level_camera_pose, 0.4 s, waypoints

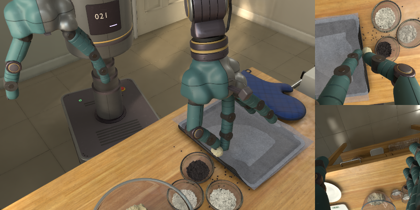R -264 454 632, 0 100 0, 91 0 42, 202, tips 0 -119 232, 37 116 235, 0 116 235, -37 116 235. L 151 569 513, 14 96 -24, -86 0 -50, 2, tips 0 4 226, 37 -164 206, 0 -26 251, -37 -164 206. Camera 662, 0 66 76, 100 0 0
R434614408500600500591500542202t500500500i500500500m500500500r500500500 L538642378514596476414500450002t500500500i500500500m500500500r500500500

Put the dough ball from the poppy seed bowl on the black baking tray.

L553646396514596476414500450000t500499500m500501500
